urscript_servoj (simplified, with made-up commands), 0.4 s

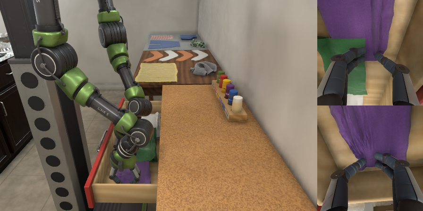R joints 11 -13 67 -7 -93 -9, 223 -262 729, 2 0 -100, 100 0 2, 19, tips 0 -19 145, 12 17 146, -12 18 147. L joints -58 11 40 33 -77 43, 200 -82 729, 2 0 -100, -100 0 -2, 19, tips 0 19 145, 12 -17 146, -12 -18 146. Torso joints 815. Base. Camera 382 -890 1369, -5 89 -45, 100 4 -2
right: servoj([0.1913, -0.2186, 1.1714, -0.1203, -1.6204, -0.1532])
right: rq_move(216)
right: set_thumb([0.000, -0.019, 0.145])
right: set_index([0.012, 0.017, 0.146])
right: set_middle([-0.012, 0.018, 0.147])
left: servoj([-1.0198, 0.1974, 0.7017, 0.5820, -1.3419, 0.7530])
left: rq_move(216)
left: set_thumb([0.000, 0.019, 0.145])
left: set_index([0.012, -0.017, 0.146])
left: set_middle([-0.012, -0.018, 0.146])
set_torso([0.815])
set_base([0.000, 0.000, 0.0000])

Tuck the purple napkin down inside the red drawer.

right: servoj([0.1924, -0.2007, 1.1242, -0.1208, -1.5919, -0.1509])
right: set_index([0.012, 0.017, 0.147])
right: set_middle([-0.012, 0.017, 0.147])
left: servoj([-1.0226, 0.2294, 0.6213, 0.5901, -1.3004, 0.7273])
left: set_middle([-0.012, -0.017, 0.146])
set_base([0.000, 0.000, 0.0003])
